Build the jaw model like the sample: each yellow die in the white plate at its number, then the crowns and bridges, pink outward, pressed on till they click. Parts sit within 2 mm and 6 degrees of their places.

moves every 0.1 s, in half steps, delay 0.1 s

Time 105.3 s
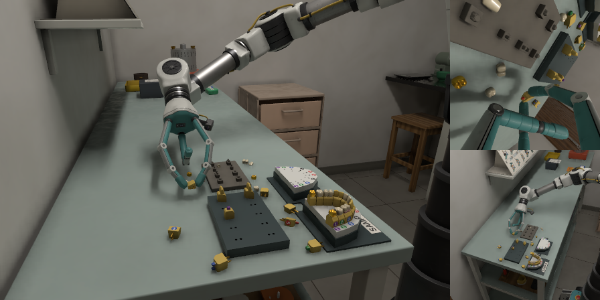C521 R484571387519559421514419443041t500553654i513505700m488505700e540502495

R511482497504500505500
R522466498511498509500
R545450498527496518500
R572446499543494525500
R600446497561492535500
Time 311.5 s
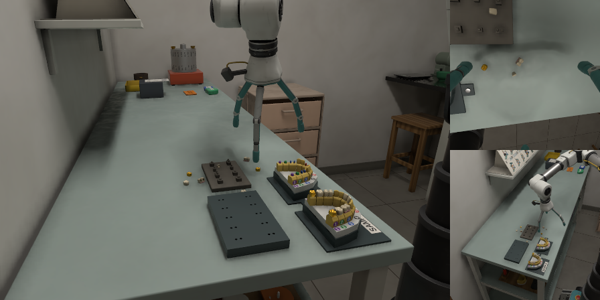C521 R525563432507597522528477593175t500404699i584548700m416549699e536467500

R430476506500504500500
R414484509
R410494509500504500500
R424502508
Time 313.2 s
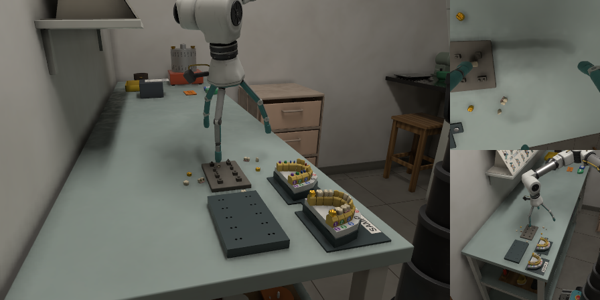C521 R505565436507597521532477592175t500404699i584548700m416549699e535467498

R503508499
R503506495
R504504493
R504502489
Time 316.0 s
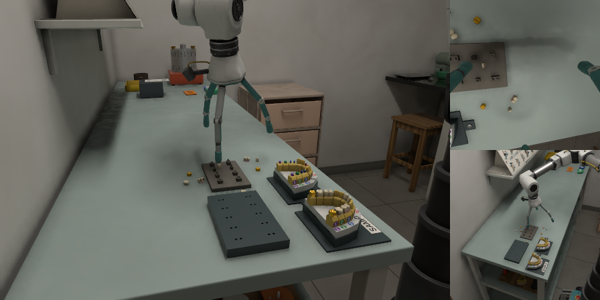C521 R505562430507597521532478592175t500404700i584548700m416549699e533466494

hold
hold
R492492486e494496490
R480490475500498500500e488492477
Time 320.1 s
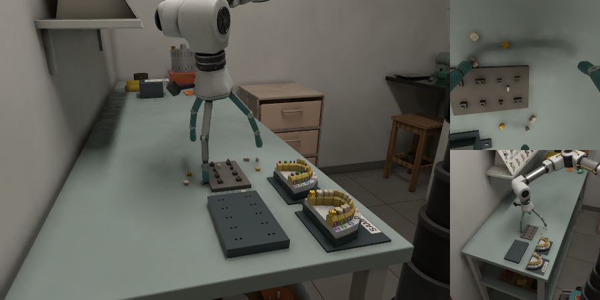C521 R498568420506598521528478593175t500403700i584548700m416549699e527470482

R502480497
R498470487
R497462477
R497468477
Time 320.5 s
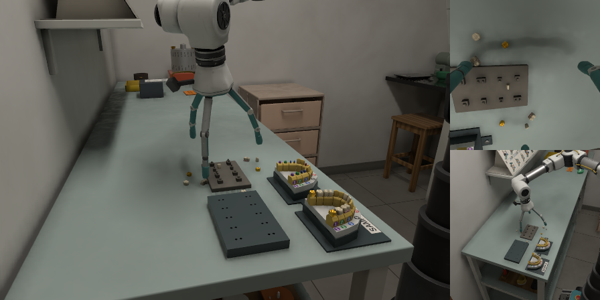C521 R498565419506598521528478593175t500403700i584548700m416549699e527469482

hold
hold
hold
hold
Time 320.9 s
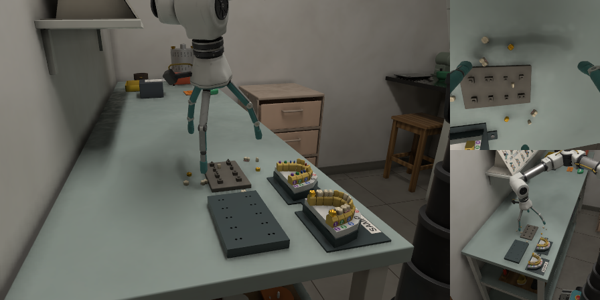C521 R497562417506598521528478593175t500403700i584548700m416549699e526467480

R501492494501512503500
R499488490499526506500
R497486482497548510500
R493486475495566513500
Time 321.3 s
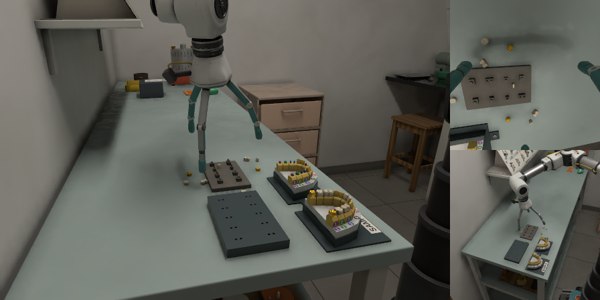C521 R497561416506598521533478592175t500403700i584548700m416549699e526467480

R491490467495588518500e499496497
R487492463494604519500
R487494458492616518500
R487494458491620516500
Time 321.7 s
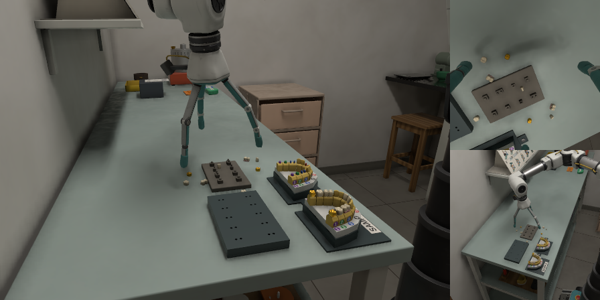C521 R495560412506599516568485572175t500403700i584548700m416549699e526467479

R487496458489622515500
R485498457490624513500
R485500457490624510500
R486502455492626507500
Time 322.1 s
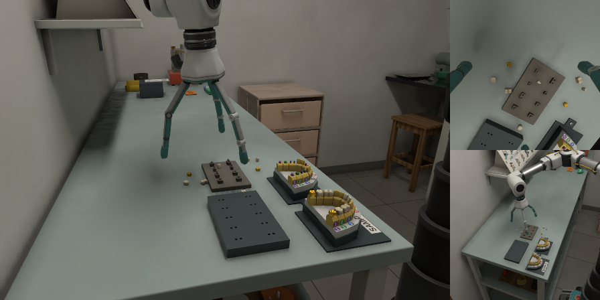C521 R493559405505600507598494517175t500403700i584548700m416549699e526468479

R485504457491626504500e499510495
R485506457490626501500e499508495
R485508457488624500500
R487510458488622498500
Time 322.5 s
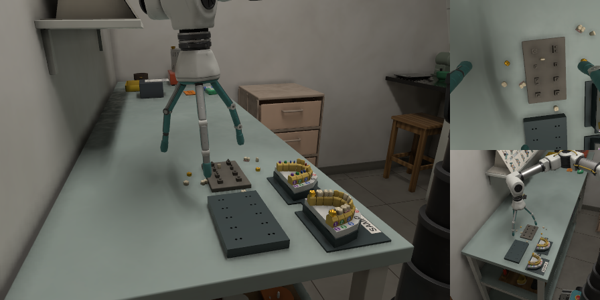C521 R490560398504600499588496453175t500403700i584548700m416549699e525469477

R488514461489612496500
R489516466491596495500
R493520473494574494500
R496522479496554495500
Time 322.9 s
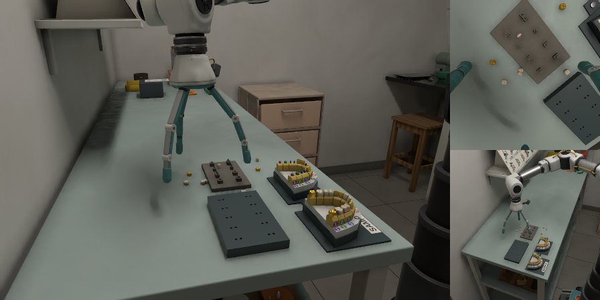C521 R488563392503600491546491412175t500403700i584548700m416549699e525472476

R498516487497534498500
R501510494
hold
hold
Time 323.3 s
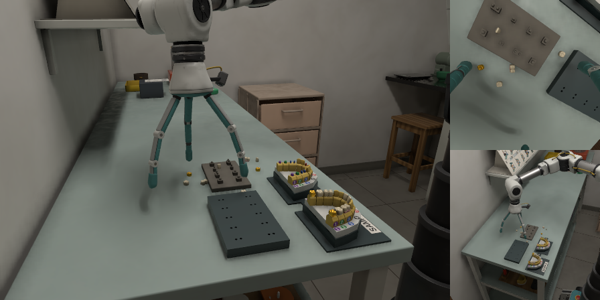C521 R487565389503599489523488404175t500403700i584548700m416549699e525474475

hold
hold
R502508492
R503518486
R503524486
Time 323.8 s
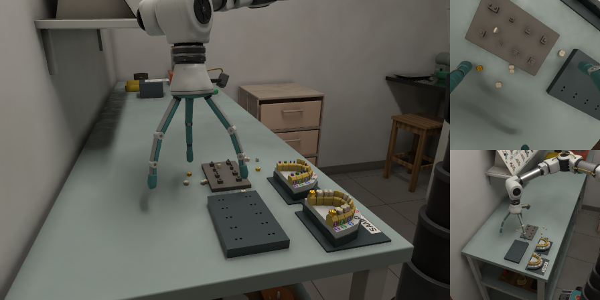C521 R487566389502599488523488403175t500403700i584548700m416549699e525474475

R504524489
R503518495
R504514498
R503510499
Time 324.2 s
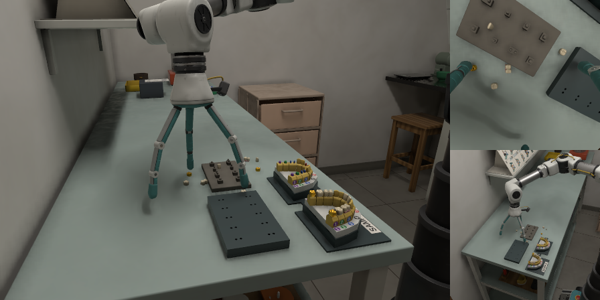C521 R487570387502599488523488403175t500403700i584548700m416549699e524476473

R502508497
R499504490
R494502483
R490500478t500501500
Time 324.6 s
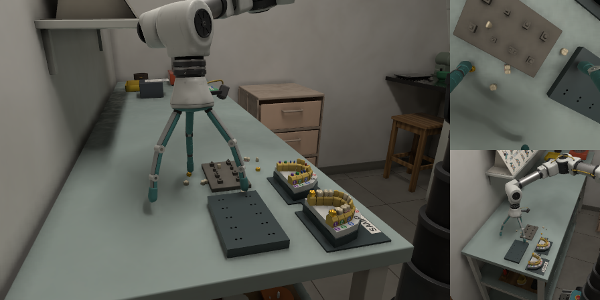C521 R487571387502599488523488403175t500403700i584548700m416549699e524477473

R487500474
R486500471
R486498471
R486498471
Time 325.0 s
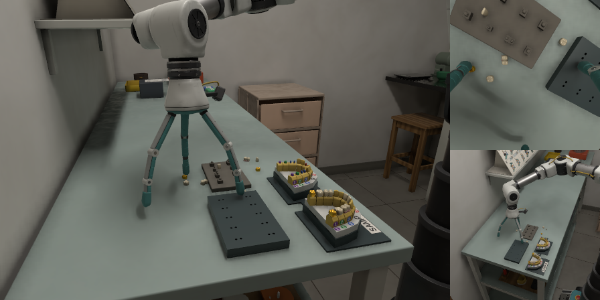C521 R485572383502599489523489403175t500403699i584548700m416549699e523478469

R486498471
R485498473
R486498471t500502500
R485498473
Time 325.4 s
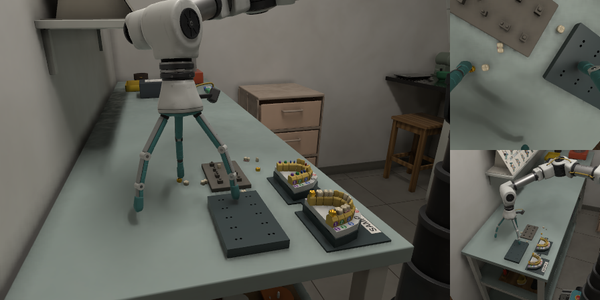C521 R482572379502599489523488403175t500403699i584548700m416549699e522478464

R486500471
R486500471
R488498472t500500501
R488498472
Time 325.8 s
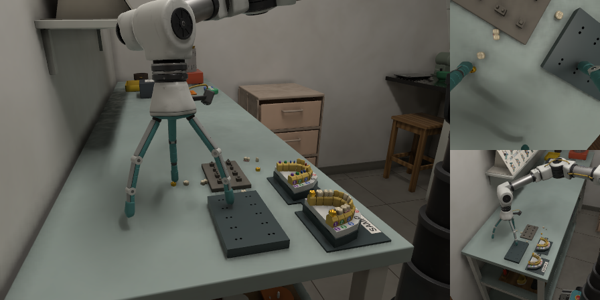C521 R480572375502599489523488403175t500404699i584548700m416549699e522479459

R487498474
R490498481
R495496488
R499492495
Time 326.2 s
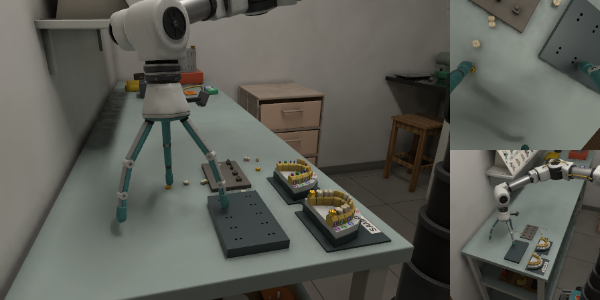C521 R478572372502599489523489403175t500404700i584548700m416549699e521479455

R502490497
R501484498
R503480499t500499499
R501468510
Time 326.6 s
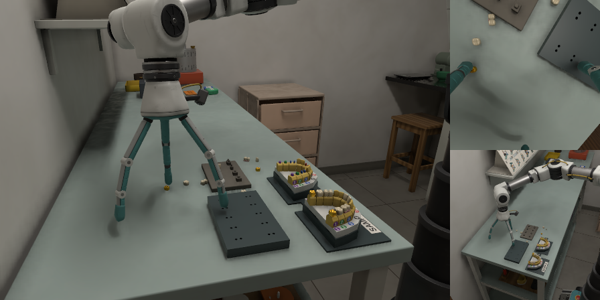C521 R477570371502599488523488403175t500404700i584548700m416549699e521479454

R498462520
R498466520
hold
hold
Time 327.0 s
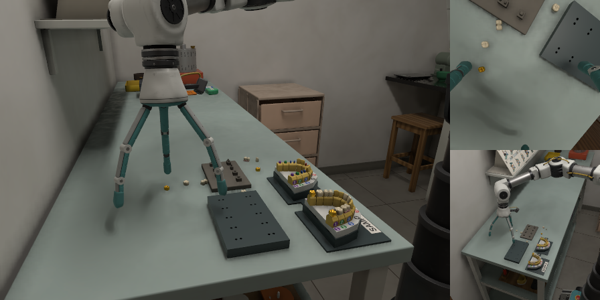C521 R477566374502599488523488403175t500403699i584548700m416549699e521476457

hold
hold
R505488503498510499500
R510482506497520501500
R521478512493538501500
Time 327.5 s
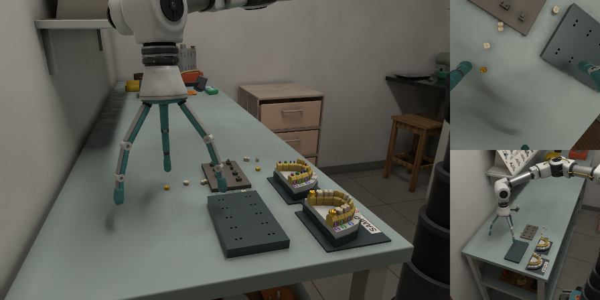C521 R477565374502599488522488403175t500403699i584548700m416549699e521476458

R527482518490552501500
R532488521488562500500e513486570
R532492521487562499500
R530498517488554500500
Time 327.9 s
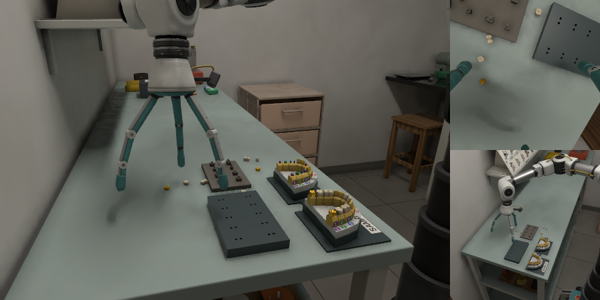C521 R480562376498599484499484401175t500403699i584548700m416549699e522474466

R524502511489542499500
R517504507494528499500
hold
hold
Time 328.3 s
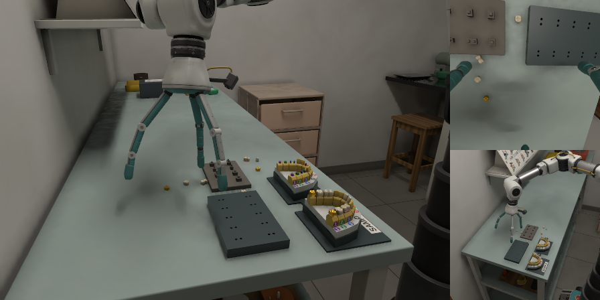C521 R483562379494598479474478406175t500403699i584548700m416549699e524473473

hold
hold
hold
R500508491
R498516483
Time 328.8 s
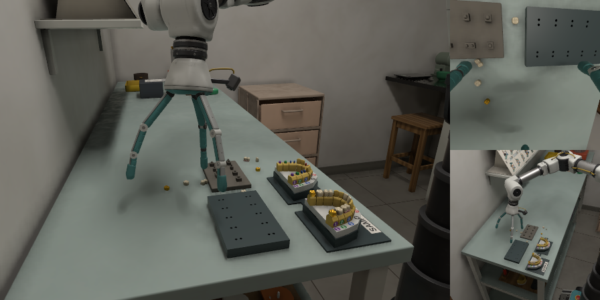C521 R483563379494598479472478407175t500403699i584548700m416549699e524473473

R498524483
R500522488
R500518496
R502512497
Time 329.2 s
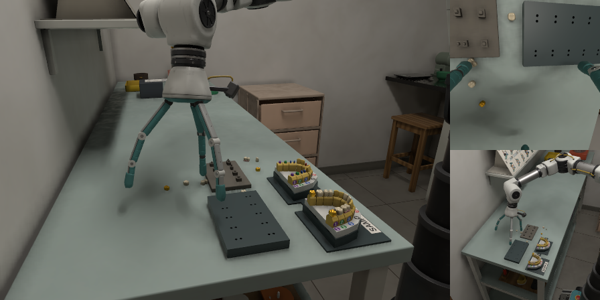C521 R483566377494598479472478407175t500403699i584548700m416549699e524475471

R502510497
R502508497
R500506488
R497502482
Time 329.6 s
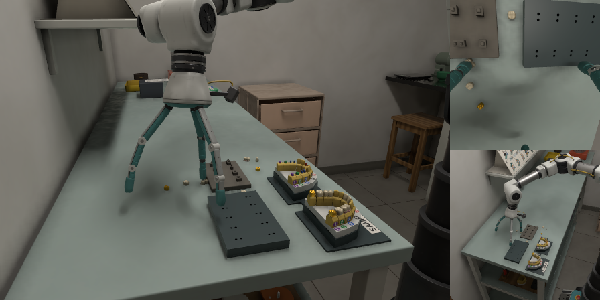C521 R483568377494598479472478407175t500403699i584548700m416549699e524476471

R496500475
R494500471t500501501
R495500469
R495500469t500502501
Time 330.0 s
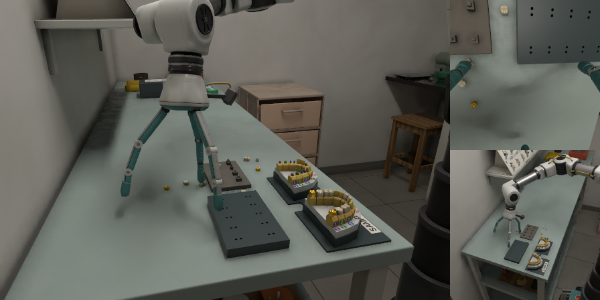C521 R482569373494598479472478407175t500402699i584548700m416549699e523477468

R493500468
R493500468
R493500468t500502501
R495500469t500502501
